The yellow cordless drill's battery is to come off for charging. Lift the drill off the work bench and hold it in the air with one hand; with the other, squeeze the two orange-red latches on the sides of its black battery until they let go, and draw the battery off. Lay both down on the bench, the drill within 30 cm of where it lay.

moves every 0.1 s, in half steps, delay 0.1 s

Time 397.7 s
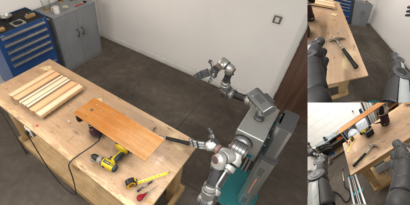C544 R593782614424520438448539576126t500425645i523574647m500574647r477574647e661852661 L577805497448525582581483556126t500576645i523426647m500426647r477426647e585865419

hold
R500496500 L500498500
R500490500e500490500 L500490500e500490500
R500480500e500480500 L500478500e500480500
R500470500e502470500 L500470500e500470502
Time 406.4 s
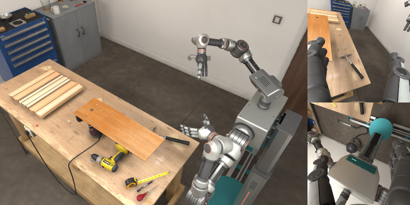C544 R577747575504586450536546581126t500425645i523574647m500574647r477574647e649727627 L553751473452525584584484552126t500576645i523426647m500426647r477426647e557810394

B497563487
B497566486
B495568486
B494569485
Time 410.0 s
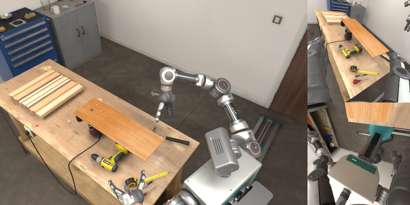C544 R516747485494587450551545573126t500424645i523591638m500574647r477592638e597727523 L473751389469525592592483535126t500576645i523426647m500426647r477426647e462811312

Ri500508493r500508493
hold
Rt500501500i500503497m500499500r500503497 Lt500499500i500501500m500501500r500501500
Rt500507500m500493500 L492512510498504500500t500493500i500507500m500507500r500507500
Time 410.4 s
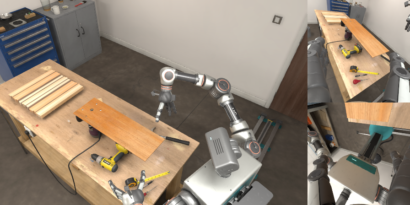C544 R516747485494587450551545573126t500424645i523599633m500574647r477599632e597727523 L473751389469525592592483535126t500576645i523426647m500426647r477426647e462811312

Rt500512500m500488500 L481528527495510503500t500488500i500512500m500512500r500512500
Rt500511500m500489500 L467546544493514504500t500489500i500511500m500511500r500511500
Rt500509499m500496499 L457560555491520504500t500491500i500511500m500511500r500511500
R500500502t500503501i500503498m500493501r500503497 L452566562489522505500t500493500i500511500m500511500r500511500
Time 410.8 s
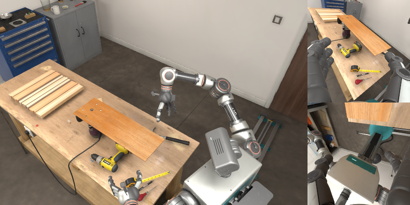C544 R516747485494587450551545573108t500436645i523599632m500561647r477599632e597727523 L468758397477528593595487528108t500564645i523439647m500439647r477439647e464817314

Rt500495500i500503497m500500499r500504497 L451570564489522507500t500494500i500511500m500511500r500511500
Rt500500499i500503497m500498500 L451570564489522507500t500494500i500504500m500504500r500504500
Rt500503499 L451570564487522507500t500493500i500504500m500504500r500504500
Rt500505499m500498500 L451570564487522507500t500492499i500504500m500504500r500504500
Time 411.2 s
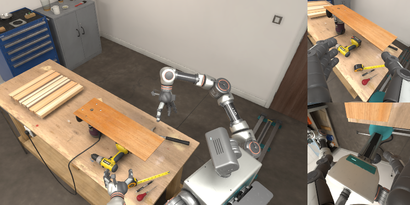C544 R516747485494587450551545573106t500436645i523602630m500559647r477602630e597727523 L457774411492536593599493511091t500557646i523449647m500449647r477449647e469827319

Rt500512502i500497503m500480501r500498502 L451570564489522505500t500499500i500503500m500503500r500503500
R500500502t500502500i500501500m500499500r500500499 L451568564489522505500t500502500i500500499m500500499r500500499
L451568564487522507500t500498500i500501500m500501500r500501500
Rt500497499i500501499m500509499 L449568567489522507500t500495500i500502500m500502500r500502500
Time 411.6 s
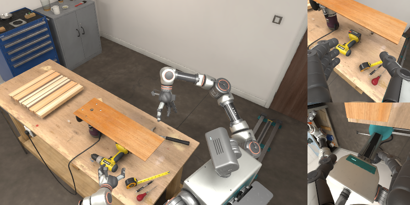C544 R516747485494587450551545573094t500442646i523602630m500554647r477600631e597727523 L446791427509545589600498491085t500554646i523451646m500451646r477451646e465826325

Rr500502498 L449570567489522507500t500483499i500509500m500509500r500509500
Rr500502498 L451570566487522507500t500497499i500501500m500501500r500501500
Rm500501500 L456570567487522507500i500498500m500498500r500498500
R502500502 L462570570489522507500
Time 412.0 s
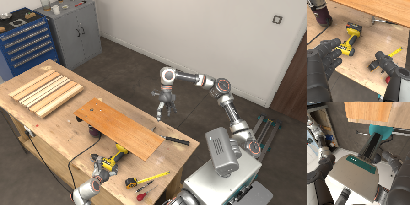C544 R516747485494587450551545573099t500441645i523601630m500557647r477598633e597727523 L436807442523554581596500473075t500547645i523455647m500455647r477455647e458824336

Rr500502498 L467568573489522507500e478500583
Rr500505495 L474570576487522507500t500501500e481500588
L483570578487520507500e485498587
L491570580489520507500
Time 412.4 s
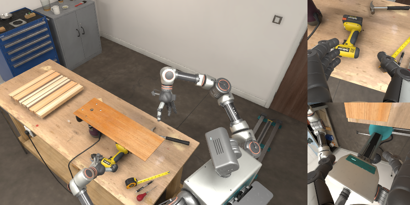C544 R516747486494587450551545573100t500441645i523601630m500558647r477597634e597727523 L430823458534561571590501456079t500549645i523453647m500453647r477453647e454824356

L499568580489520507500
L505566577489518507500
L508562574489518507500
L509548559493514506500
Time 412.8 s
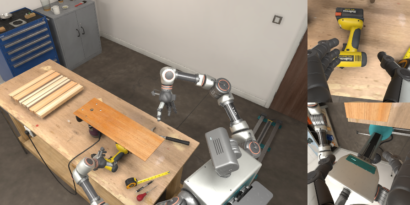C544 R516747486494587450551545573100t500441645i523601630m500558647r477598633e597727523 L432839475542568560582501442079t500549645i523453647m500453647r477453647e453822375

L507532541495508503500
R502500500500502500500 L503518522497504503500
hold
hold
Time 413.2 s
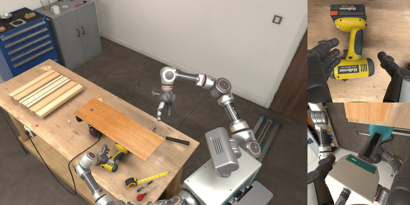C544 R516747486494587450551545573100t500441645i523601630m500558647r477598633e597727523 L433843481543570556579501439079t500549645i523453647m500453647r477453647e453820382

hold
L510510518497500503500t500498500i500501500m500501500r500501500
L522520536491500506500t500497500
L529530547488500509500t500491500i500504500m500504500r500504500
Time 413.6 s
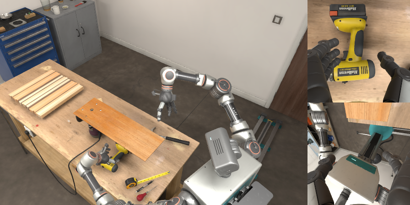C544 R516747485494587450552545573100t500441645i523601630m500558647r477598633e597727523 L435846485541573554579500439078t500548645i523453647m500453647r477453647e454820385

L532536550486500511500t500498500i500501500m500501500r500501500
L526536543488500511500t500493500i500504500m500504500r500504500
L519536531492500508500t500502500i500501500m500501500r500501500
L513536522493500506500i500499500m500499500r500499500
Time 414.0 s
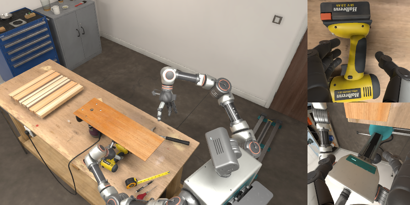C544 R517747486494587450552545573100t500441645i523601630m500558647r477598633e598727523 L441854494536580547579501438069t500543645i523456647m500456647r477456647e456819393

L510538516493498506500i500499500m500499500r500499500e515508521
L509534512
L508528510497500503500
L504516507
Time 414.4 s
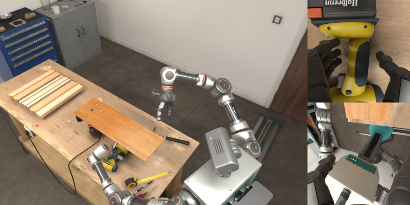C544 R516747486494587450551545573100t500441645i523601630m500558647r477598633e597727523 L442861497534583544579500439073t500546645i523455647m500455647r477455647e459820396

hold
hold
Lt500497500i500503500m500503500r500503500
Lt500495500i500505500m500505500r500505500
Lt500495500m500505500r500505500
